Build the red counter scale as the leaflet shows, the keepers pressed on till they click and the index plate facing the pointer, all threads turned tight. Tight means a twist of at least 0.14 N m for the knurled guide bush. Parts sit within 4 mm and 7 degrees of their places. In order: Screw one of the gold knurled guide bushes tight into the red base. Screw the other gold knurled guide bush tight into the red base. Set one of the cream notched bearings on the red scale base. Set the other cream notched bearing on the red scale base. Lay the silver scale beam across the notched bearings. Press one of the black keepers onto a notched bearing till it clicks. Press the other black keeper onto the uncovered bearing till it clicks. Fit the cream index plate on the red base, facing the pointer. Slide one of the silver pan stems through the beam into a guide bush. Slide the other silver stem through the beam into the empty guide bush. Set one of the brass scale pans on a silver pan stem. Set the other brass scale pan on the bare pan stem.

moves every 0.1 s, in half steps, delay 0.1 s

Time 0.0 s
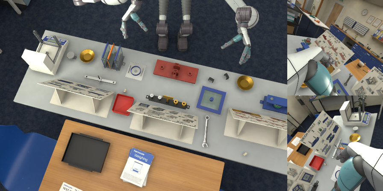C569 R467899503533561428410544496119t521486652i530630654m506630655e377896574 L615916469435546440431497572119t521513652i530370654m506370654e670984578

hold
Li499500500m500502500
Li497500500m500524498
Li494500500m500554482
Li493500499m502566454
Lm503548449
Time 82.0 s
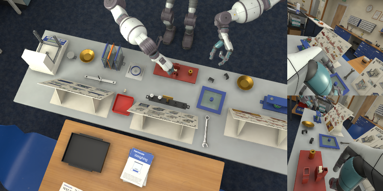C569 R516950462516598507561496421004t522540651i524575653m508554590e431917570 L590923464446557438425500566027t521475653i522409655m509446592e700898569

R440496484508562486500t499492502
R442498485506562485500
R442500485504562483500
R444502485504562483500
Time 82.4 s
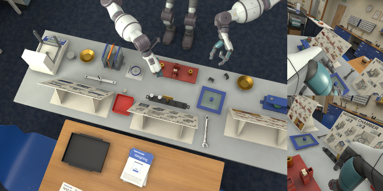C569 R503949458530595503519497402016t521532653i523584654m508554593e424920577 L590923464446557438425500566027t521475653i522409655m509446592e700898569

R442502485502562484500e484520530
R443506487500562483500e488524531
R445506488497562483500e495530528
R447506489496562485500
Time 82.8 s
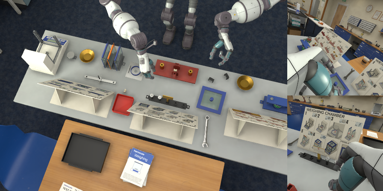C569 R491949455541590488472500404016t521532653i523584654m508554593e421924584 L590923464446557438425500566027t521475653i522409655m509446592e700898569

R447506489493562485500
R448506487490562486500
R449508488489562487500
R451508490488562489500e528538505
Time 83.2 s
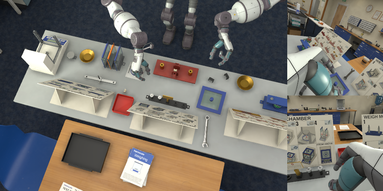C569 R479950451541584464432501426016t521532653i523584654m508554593e422933589 L590923464446557438425500566027t521475653i522409655m509446592e700898569

R451508490487562491500e533536499
R452508488484562491500e542536493
R455514487485562494500e551534487
R456514486483564496500e558530477
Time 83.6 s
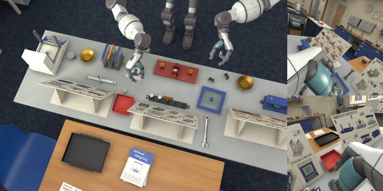C569 R467951448526576440407503464016t521532653i523584654m508554593e429941590 L590923464446557438425500566027t521475653i522409655m509446592e700898569

R456518486482564497500e563526471
R456520483484564498500e566520466
R456520483483564500500e572510458
R458524483483562503500e574502452
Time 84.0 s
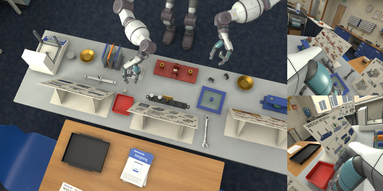C569 R455954444496567426401505510016t521532653i523584654m508554593e441946585 L590923464446557438425500566027t521475653i522409655m509446592e700898569

R461534482484560506500e576494449
R466544483487554505500
R480554490492534504500
R492564497498514503500
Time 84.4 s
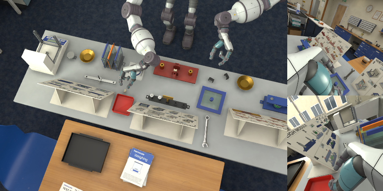C569 R445962440465558426412507547016t521532653i523584654m508554593e456946575 L590923464446557438425500566027t521475653i522409655m509446592e700898569

R500560500
R502546501500502500500
R503526500
hold
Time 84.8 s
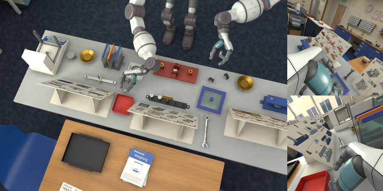C569 R444973441461557428414506551016t521532653i523584654m508554593e462948574 L590923464446557438425500566027t521475653i522409655m509446592e700898569

hold
R499500502
hold
hold
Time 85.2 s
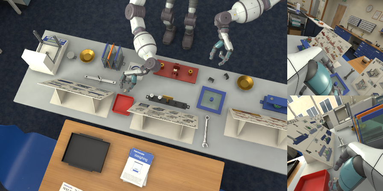C569 R444974441461557428414506551016t521532653i523584654m508554593e462948574 L590923464446557438425500566027t521475653i522409655m509446592e700898569

R498516499t500503500i500498500e496498499
R498530499t500504500i499499500
R497536498500498500500t501511498i501492498m500500497
R500532497t500501500i500499500m500501500
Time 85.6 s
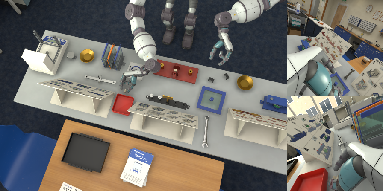C569 R444978440462557428414506551013t521535653i523583654m508554593e462948574 L590923464446557438425500566027t521475653i522409655m509446592e700898569

R498520499t500502500i500498500
Rt501507498i501493499m500500498
Rt500497501i500500501m500500501
hold
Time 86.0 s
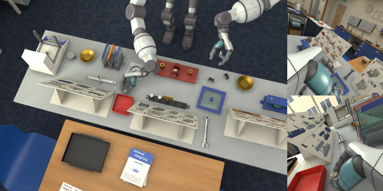C569 R444981440462557427414506550003t522542652i524576654m508554591e463949575 L590923464446557438425500566027t521475653i522409655m509446592e700898569

Rt499496501i499504501
Rt500504500i500497500
Rt500506500i501495500
hold
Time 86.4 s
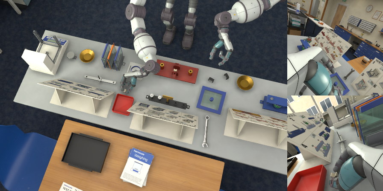C569 R444981440462557427414506550007t522539653i523578655m508555593e463949575 L590923464446557438425500566027t521475653i522409655m509446592e700898569

Rt499504500i500495500
Rt500504500i500495500
Rt500505500i500495500
Rt500501500i500499500
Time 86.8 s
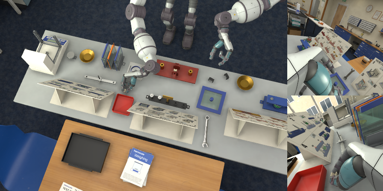C569 R444981440462557427414506550000t521544654i524573655m508555593e463949575 L590923464446557438425500566027t521475653i522409655m509446592e700898569

Rt500504498i501495498m500500498
Rt501508497i502491497m500499496
Rt501511496i502490496
Rm500500496
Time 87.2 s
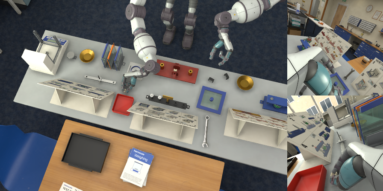C569 R444981440462557427414506550000t521544653i525572655m508554590e463949575 L590923464446557438425500566027t521475653i522409655m509446592e700898569

Ri501490497m500500496
Rm500500496
Rm500500496
R500498500
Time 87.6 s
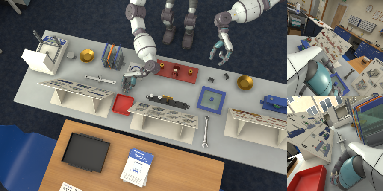C569 R444981440462557427414506550000t521545653i524572655m508554586e463949575 L590923464446557438425500566027t521475653i522409655m509446592e700898569

R502482501m500500496
R505466503500496500500
R530462516500482500500m500500496
R558468532500466500500e449528554
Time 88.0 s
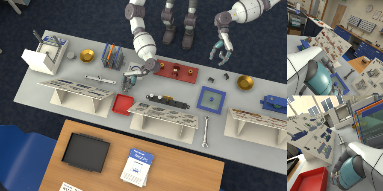C569 R445976441464557426412506547000t521545653i524572655m508554581e462949575 L590923464446557438425500566027t521475653i522409655m509446592e700898569

R580472542500452500500m500501498e436532570
R591474548500444500500e432528574
R597478550500440500500e435522574
R600478546500440500500e436510565
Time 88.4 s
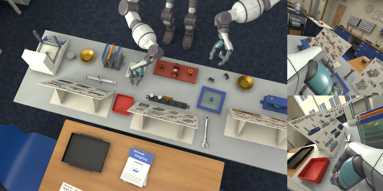C569 R464970450492557418401506514000t521545653i524572655m508555579e450955589 L590923464446557438425500566027t521475653i522409655m509446592e700898569

R598478545501440498500e438500556
R598478545501438498500e439492547
R598476545501438498500e441486541
R601476545500438497500e444478531
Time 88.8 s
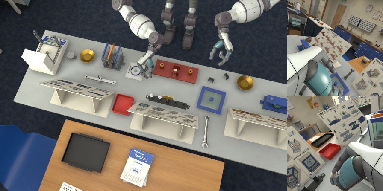C569 R487965460527558423405505470000t521545653i524572655m508555579e437956601 L590923464446557438425500566027t521475653i522409655m509446592e700898569

R600474542498438499500e446470521
R600474542500438500500e450462508
R600474542501438498500e455456497
R599474541501440498500e458452487
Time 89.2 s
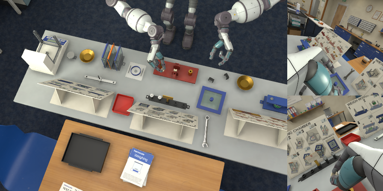C569 R510959470558558442427505432000t521545653i524572655m508555579e426950605 L590923464446557438425500566027t521475653i522409655m509446592e700898569

R594478537501444498500e465448477
R580482532501450498500
R552500520501466498500
R525520510501482498500
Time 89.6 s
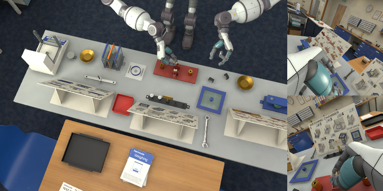C569 R530954478575557467457505410000t521545653i524572655m508555579e420941600 L590923464446557438425500566027t521475653i522409655m509446592e700898569

R508518503
hold
hold
Rt502510498
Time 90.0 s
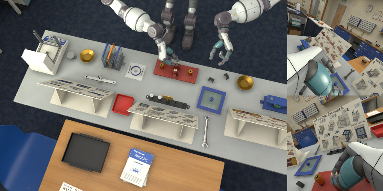C569 R532957479577557471461505408000t521545653i524572655m508555579e419940600 L590923464446557438425500566027t521475653i522409655m509446592e700898569

hold
R500506500501500498500
R502510501502502497500
R502512501
